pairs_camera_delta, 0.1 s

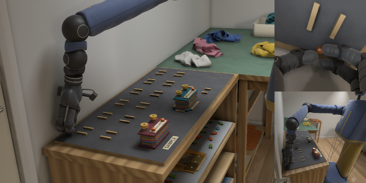R -241 132 1375, -15 91 38, -16 36 -92, 3, tips 0 -15 159, 15 12 160, -15 8 160. Base. Camera 617, -6 -93 -36

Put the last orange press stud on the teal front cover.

position x=+0 y=+0 z=+0 grip=-3 thumb thumb_x=+0 thumb_y=+3 thumb_z=-2 index index_x=+0 index_y=-4 index_z=-1 middle middle_x=+0 middle_y=+1 middle_z=-1 | base forward=+0 left=+0 turn_left=+0.0
